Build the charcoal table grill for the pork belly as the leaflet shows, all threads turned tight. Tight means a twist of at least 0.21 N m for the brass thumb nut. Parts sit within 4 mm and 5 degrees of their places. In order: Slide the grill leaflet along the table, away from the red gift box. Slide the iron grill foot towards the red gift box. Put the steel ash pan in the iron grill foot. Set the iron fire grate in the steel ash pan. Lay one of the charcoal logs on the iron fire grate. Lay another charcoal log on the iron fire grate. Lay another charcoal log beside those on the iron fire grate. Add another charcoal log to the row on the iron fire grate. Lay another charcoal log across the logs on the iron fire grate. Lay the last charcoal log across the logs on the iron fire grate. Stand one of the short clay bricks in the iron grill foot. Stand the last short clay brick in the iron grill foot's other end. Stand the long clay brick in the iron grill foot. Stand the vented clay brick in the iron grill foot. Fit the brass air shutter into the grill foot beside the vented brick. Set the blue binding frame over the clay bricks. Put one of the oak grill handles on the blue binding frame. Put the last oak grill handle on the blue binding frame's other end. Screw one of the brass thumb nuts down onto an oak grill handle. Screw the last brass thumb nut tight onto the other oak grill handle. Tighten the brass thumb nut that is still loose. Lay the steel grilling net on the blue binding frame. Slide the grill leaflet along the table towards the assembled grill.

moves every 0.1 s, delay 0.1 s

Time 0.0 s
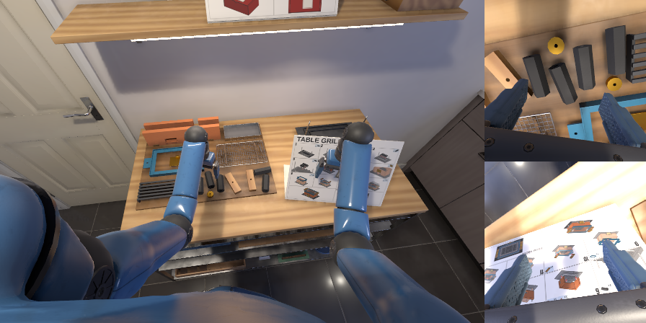C554 R579674356500600500403500523094e562639281 L456696375500600500403500524094e450647295

hold
R499501494501500500500 L501496496501500497500
R497503485504500499500 L502490491501501493500
R493506470506500499500 L502482484503502489500
R489509455506500499500 L504473478505503484460
R488510444505500499500 L505467472506504481460
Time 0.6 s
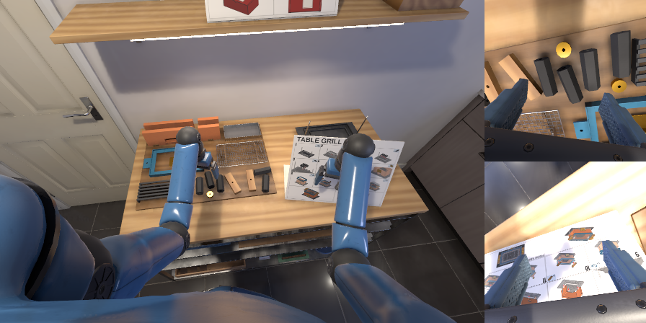C554 R576677343501600508403500523094e559648266 L458689368516599505405515527080e447650287

R487510440504500499500 L505464470508505479460
R487511439 L505463470510507479470
R487512439 L505462471512509480500
R487511439498500500500 L505463471513510482500
R486511439496500501500 L505465472513509485500
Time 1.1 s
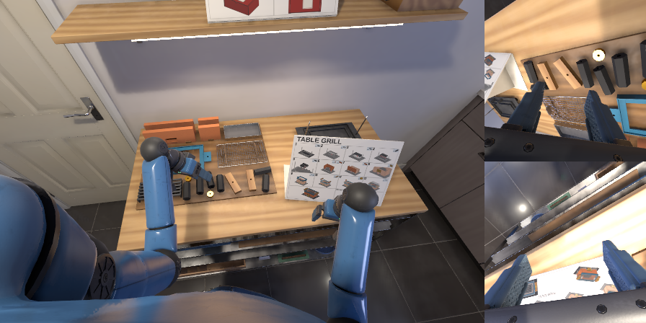C554 R569682310502599511403500523094e552656232 L460669352552583518420540545043e443655271

R486511438494500501500 L504470476511508488500
R486510437493500501500 L502476482509507491500
R486509437494500502500 L501485489506505494500
R486510438495500501500
R487510442
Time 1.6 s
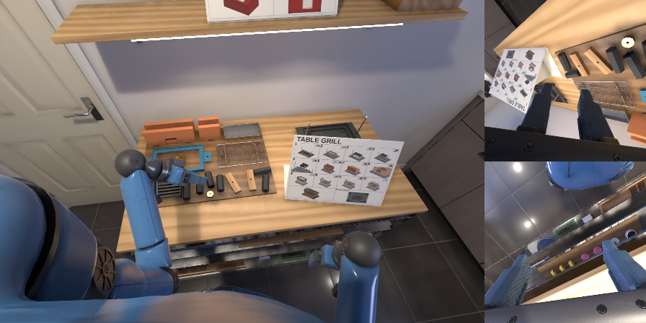C554 R561688276500600501403500523094e545650200 L461658344566572523432543559036e444655264

R488509446
R490508455
R493506465
R496504479
R498501492
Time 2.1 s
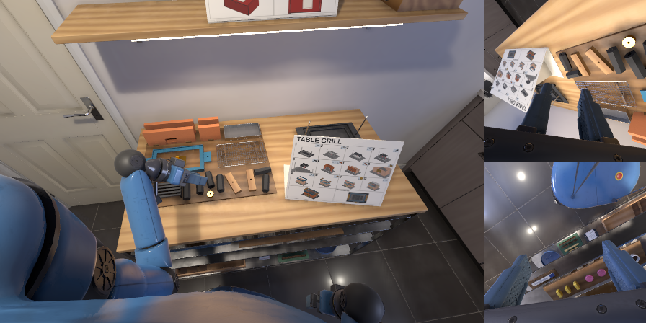C554 R557692254501600500403500523094e539637176 L462658344566572523432543559036e444655265

hold
hold
hold
R500500500
L500499499
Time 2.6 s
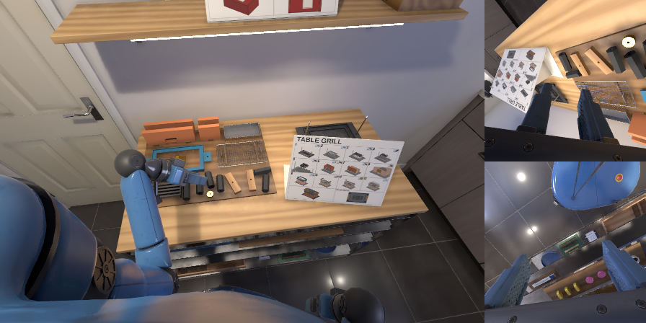C554 R556692253500600500403500523094e539636175 L461658344566572523432543559036e444655264

hold
hold
hold
B502498499
B508492496
B516483492
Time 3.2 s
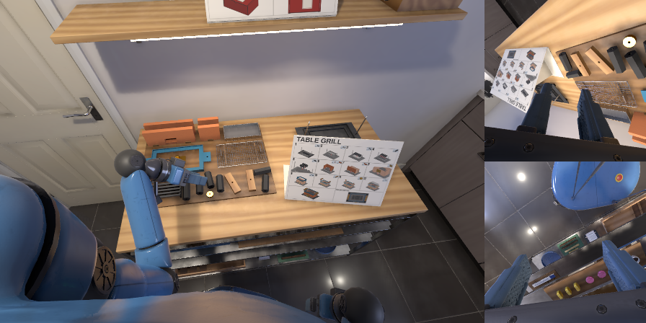C554 R557692254501600500403501523094e541636176 L462658344566572523432543559036e445656265

B524475488
B530469484
B534464482
B537460481
R500500500500500501500 B538459480
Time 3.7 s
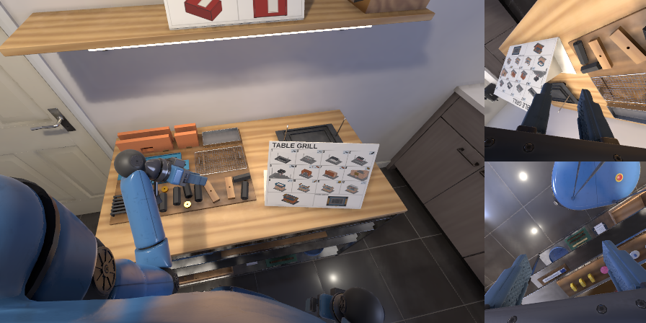C554 R556692253500600500403500523094e539636174 L461658344566572523432543559036e443655264

L499499498 B537461480
B534464481
B530468484
B525473486
B519480490
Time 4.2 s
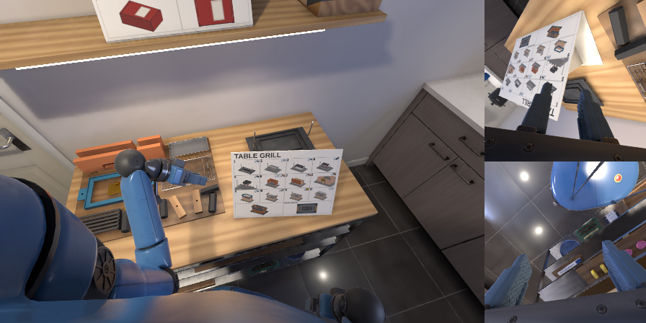C554 R556692253499600500403499523094e538636175 L461658344565572523432543559036e443655264

B512488494
B505495498
hold
hold
hold
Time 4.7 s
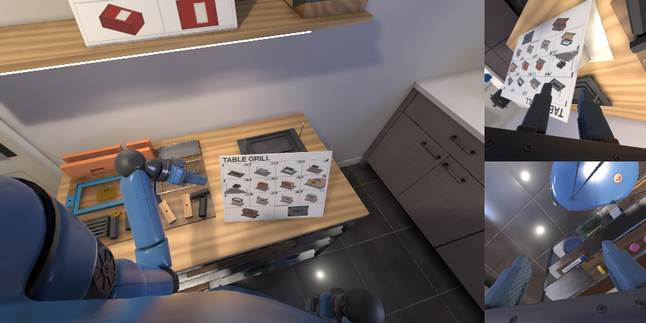C554 R556692253500600500403500523094e539637176 L462658344566572523432543559036e444655264

hold
hold
L504506503502502498500 B500500500
L504512503505505495500
L504518504507507491500
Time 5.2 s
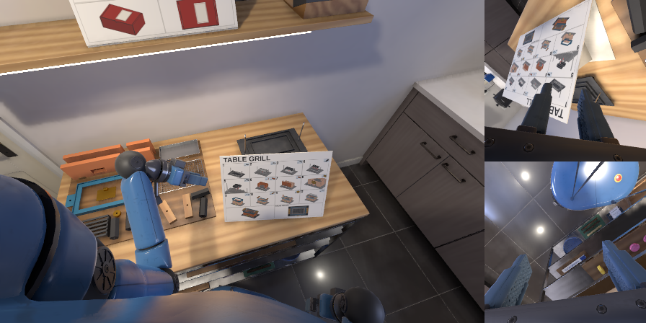C554 R556692253500600500403500523094e538636175 L462661344569569523436544563036e443656262

L505523505508509487500
L508527506508511485500
L510528507508512485500
L510528508507511485500
L509528507505511484500
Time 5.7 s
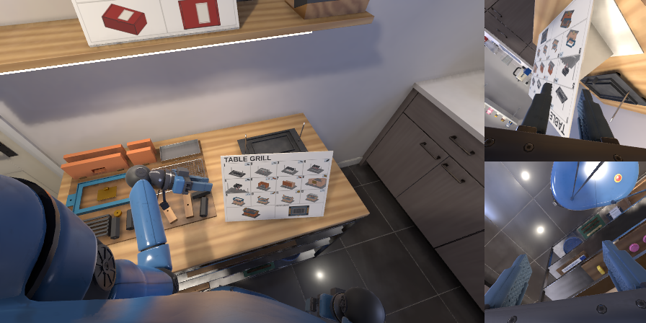C554 R556692253500600500403500523094e539636175 L467675348589544515463547580036e443655265

L507526505504511484500
L506524504503510485500
L505520503501508488500
L504516502500506491500
L503511502500505494500
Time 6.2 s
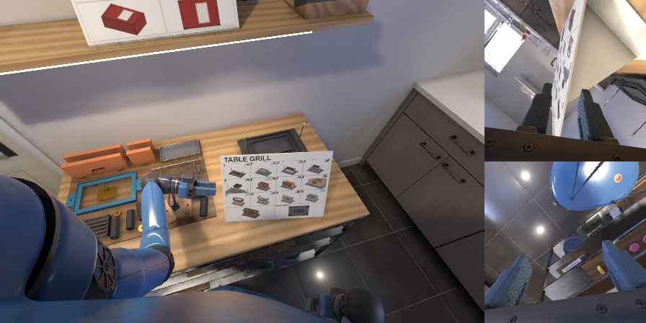C554 R556692253500600500403500523094e539636175 L471687351598519500490550586036e439653278

L502506501500503496500
L501502500
hold
L500500500
hold
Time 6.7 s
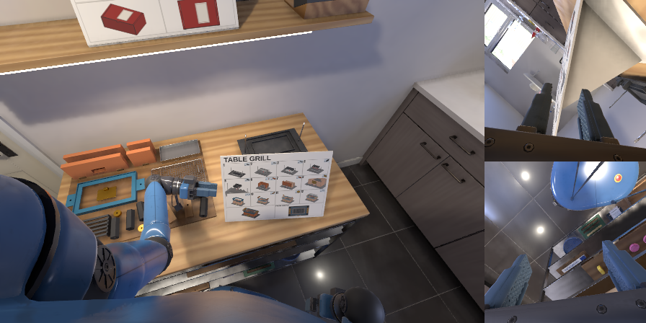C554 R556692253500600500403500523094e539636175 L471689351599515498495550586036e437652282

L501500500
L505501499500501500500
L510502499
L514502499
L515502499
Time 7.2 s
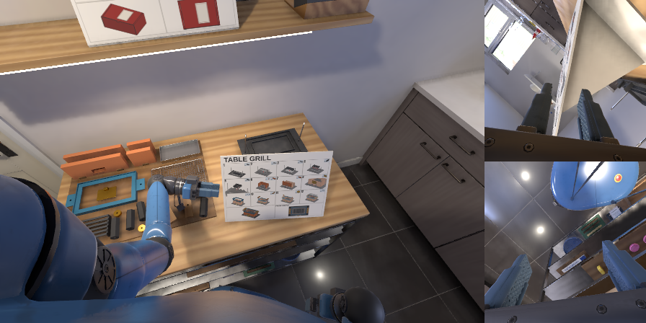C554 R556692253500600500403500523094e539636175 L475690350599515497495550586036e439652281

L513502499
L511502499
L510502499
L509501500
L505500500
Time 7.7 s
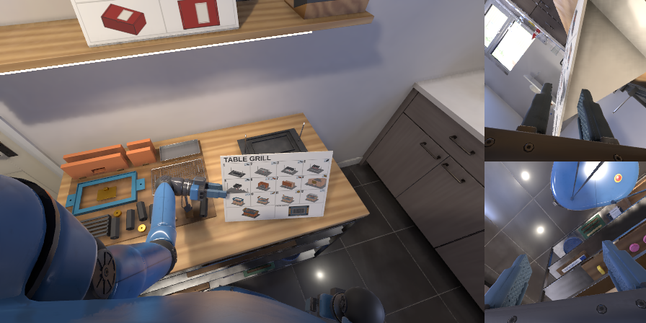C554 R556692253500600500403500523094e539636175 L481691350599515497495550586036e440652280

L502500500
L500500500
L500500500500500500464
hold
hold
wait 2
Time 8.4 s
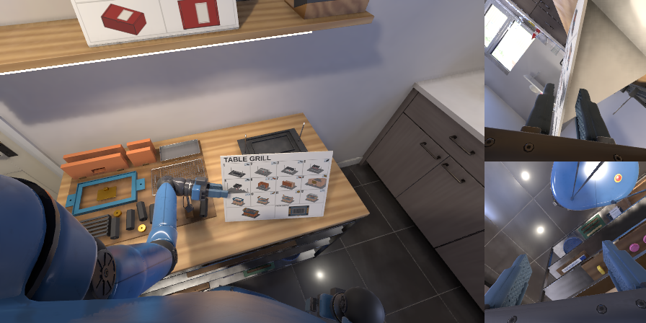C554 R556692253500600500403500523094e539636175 L482691350599515497495550586016e441652280

hold
hold
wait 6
L500500501
hold
hold
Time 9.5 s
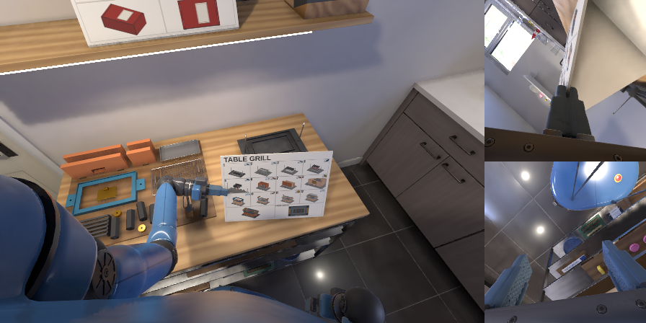C554 R556692253500600500403500523094e539636175 L482691351599515497495550587003e441652280

hold
L504499500
L509499501
L513499501
L516499502
L520499502
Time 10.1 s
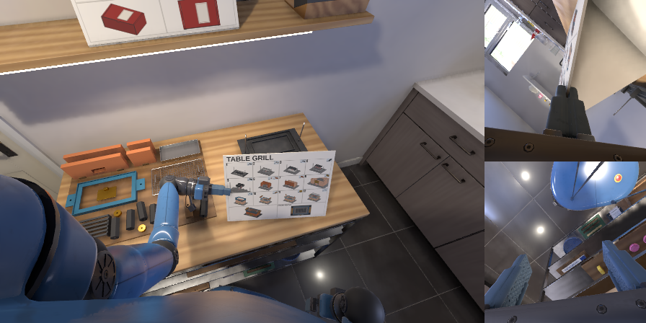C554 R556692253500600500403500523094e539636175 L486691351599516497495550587003e442653279

L524499502
L526499502
L528499502
L528499502
L528500502
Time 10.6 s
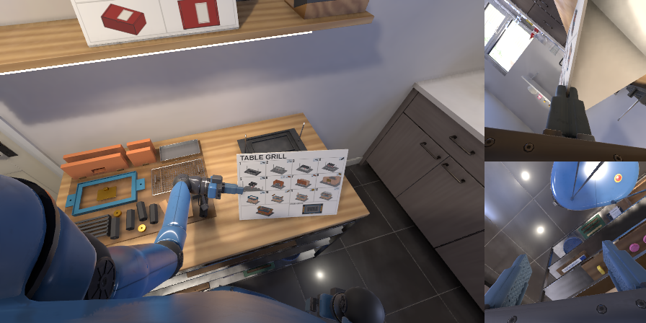C554 R556692253500600500403500523094e539636175 L500691352599516497495550587003e446653280

L528500503
L528499503
L528499503
L528499503
L527500502
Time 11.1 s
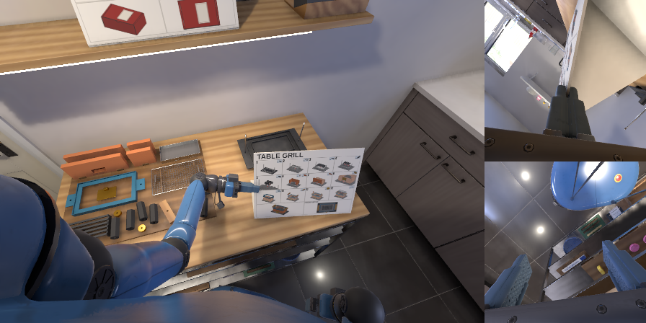C554 R556692253500600500403500523094e539636175 L516691354599516497495550587003e450652282

L526499502
L523499502
L520499502
L516500501
L513500501
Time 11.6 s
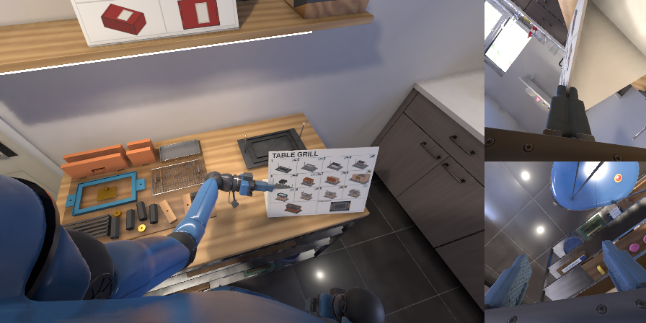C554 R556692253500600500403500523094e539636175 L529691355599515497495550587003e454650286

L511500500
L509501501
L506501500
hold
hold
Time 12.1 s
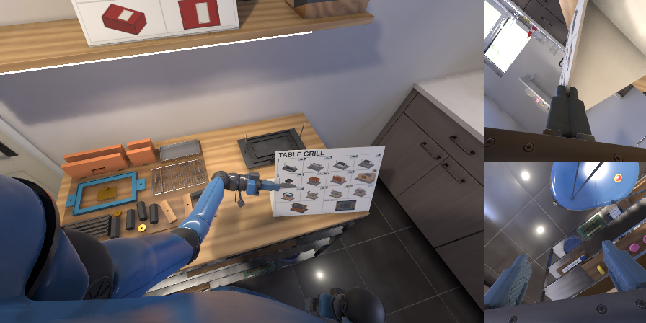C554 R556692253500600500403500523094e539636175 L533691356599515497495550587003e455650287

hold
L500500500500500500500
hold
hold
hold
L500500500500500500533
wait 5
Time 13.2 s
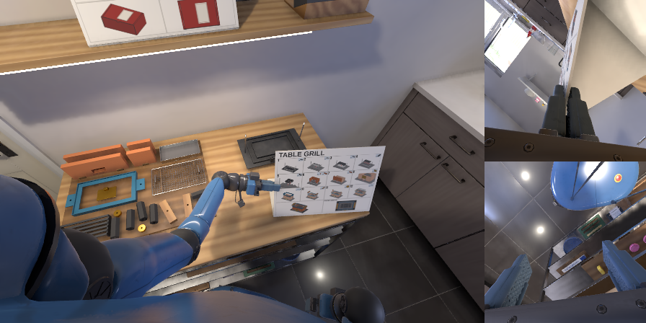C554 R556692253500600500403500523094e539636175 L533691356599516497495550587022e455650287

hold
hold
L498499500
L492499500
L486499500
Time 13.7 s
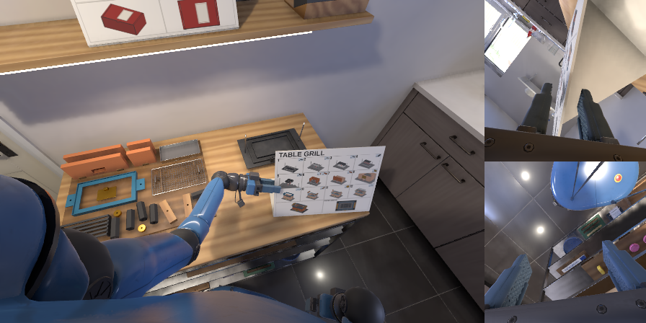C554 R556692253500600500403500523094e539636175 L531691356599516497495550587036e455650286

L482497500
L481497501
L483497500
L487498500
L493499500
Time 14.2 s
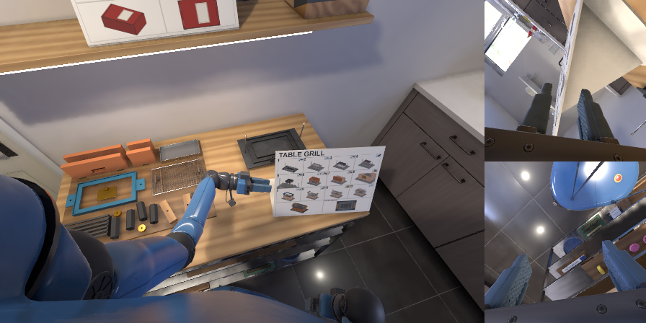C554 R556692253500600500403500523094e539636175 L523689356599516497495550587036e452651284

hold
hold
L501495501500498501500
L501489502501494502500
L500481504503489505500
